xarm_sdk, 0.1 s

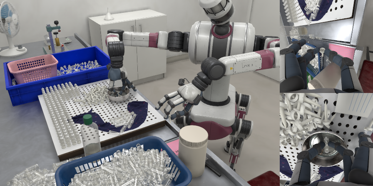R 552 -459 53, 3 -2 -100, -84 54 -4, 6, tips 0 -13 144, 23 88 140, 0 12 146, -23 89 140. L 780 -134 117, 33 -55 -77, -48 60 -64, 12, tips 0 4 141, 23 -62 147, 0 -26 148, -23 -40 147. Camera 1611 30 676, -83 -29 -48, -31 95 -4
right.set_servo_cartesian([552.3, -458.7, 52.8, -178.0, -0.1, -122.4])
right.set_gripper_position(43)
right.move_thumb(0.0, -12.5, 144.5)
right.move_index(23.0, 87.8, 140.0)
right.move_middle(0.0, 11.5, 145.9)
right.move_ring(-23.0, 89.3, 139.7)
left.set_servo_cartesian([779.9, -133.7, 116.7, -140.1, -3.5, -144.5])
left.set_gripper_position(79)
left.move_thumb(0.0, 3.7, 141.2)
left.move_index(23.0, -62.1, 146.8)
left.move_middle(0.0, -25.8, 147.9)
left.move_ring(-23.0, -40.4, 146.9)

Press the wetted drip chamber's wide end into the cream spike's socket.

right.set_servo_cartesian([552.5, -459.7, 58.8, -178.1, -0.1, -122.5])
right.set_gripper_position(0)
right.move_thumb(0.0, -2.7, 140.0)
right.move_index(23.0, 80.8, 144.0)
right.move_middle(0.0, -4.4, 139.1)
right.move_ring(-23.0, 85.6, 141.8)
left.set_servo_cartesian([780.1, -133.8, 116.6, -140.1, -3.5, -144.5])
left.set_gripper_position(0)
left.move_thumb(0.0, 1.0, 139.6)
left.move_index(23.0, -62.1, 146.9)
left.move_middle(0.0, -19.9, 146.7)
left.move_ring(-23.0, -40.7, 147.0)
